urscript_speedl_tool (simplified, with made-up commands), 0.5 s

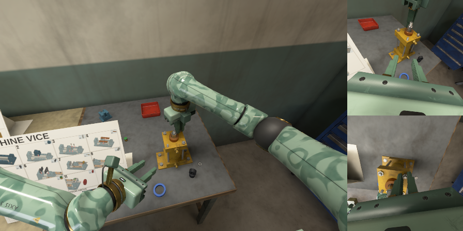R 25 456 399, 1 100 0, 83 -1 55, 12. L -84 447 226, 46 49 74, 85 -1 -53, 36. Base. Head -13 44. Camera 621, 0 69 72, 100 0 0

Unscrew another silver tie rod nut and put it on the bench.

right: speedl(in_tool([0.000, -0.001, 0.000, 0.01, 0.02, -1.91]), a=5)
right: rq_move(238)
left: speedl(in_tool([0.000, 0.000, 0.000, 0.00, 0.00, 0.00]), a=5)
left: rq_move(171)
set_base([0.000, 0.000, 0.000])
set_head([0.00, 0.00])
